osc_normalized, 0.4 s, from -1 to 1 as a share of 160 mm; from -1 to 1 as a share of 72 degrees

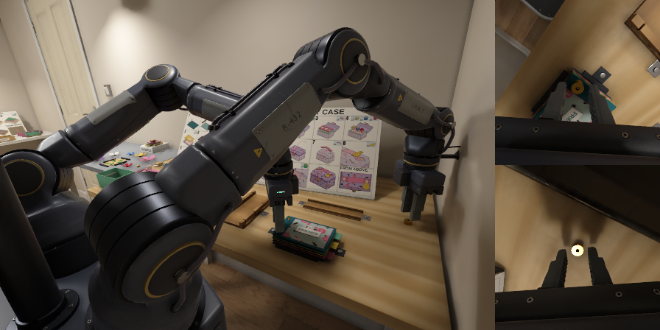R 581 -466 36, 0 1 -100, -87 -50 0, 28. L 364 -208 54, 0 0 -100, 82 57 0, 30. Base. Camera -58 -430 369, 77 54 -33, 55 -83 -7

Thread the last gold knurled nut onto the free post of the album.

[-0.001, 0.004, -0.126, 0.000, 0.000, 0.000, 0.50, 0.000, 0.000, 0.000, 0.000, 0.000, 0.000, 0.46, 0.000, 0.000, 0.000]
